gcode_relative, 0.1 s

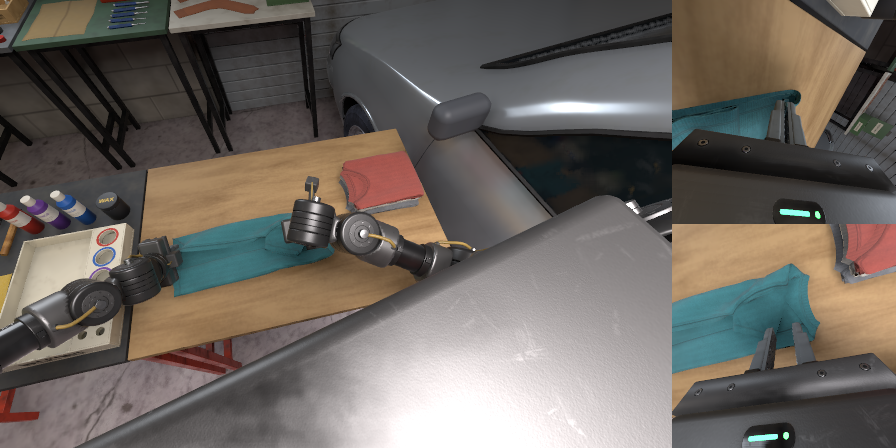R 453 -119 124, 44 -10 -89, -21 -98 0, 24. L 598 215 30, 67 -14 -73, 71 -16 68, 3. Base. Head -25 60. Camera 111 -28 754, 45 -21 -87, -42 -91 0

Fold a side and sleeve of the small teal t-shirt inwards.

T1 G91 G1 X1.0 Y-1.0 Z1.0 A0.1 B-0.1 C0.0 S24.1
T2 G91 G1 X-0.1 Y0.6 Z-0.6 A0.0 B-0.5 C0.0 S0.0
